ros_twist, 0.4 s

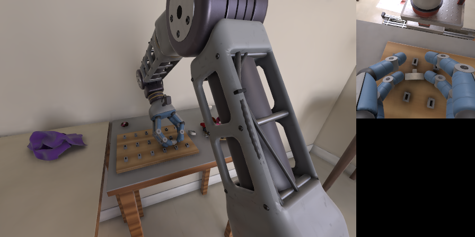R 723 41 38, -66 -17 -73, -25 97 0, 29, tips 18 -22 146, 18 23 146, -18 23 146, -18 -29 147. Base. Head -19 28. Camera 327 160 344, 83 -29 -47, -33 -94 0

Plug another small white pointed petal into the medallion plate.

twist: {linear: {x: 0.012, y: -0.010, z: 0.045}, angular: {x: 0.01, y: -0.07, z: -0.14}}
gripper: {position: 0.025}
thumb: {thumb_x: 0.000, thumb_y: 0.004, thumb_z: 0.000}
index: {index_x: 0.000, index_y: -0.005, index_z: -0.001}
middle: {middle_x: 0.000, middle_y: -0.005, middle_z: -0.001}
ring: {ring_x: 0.000, ring_y: 0.006, ring_z: 0.000}
cmd_vel: {linear: {x: 0.000, y: 0.000}, angular: {z: 0.000}}
head: {pan: 0.00, tilt: 0.00}
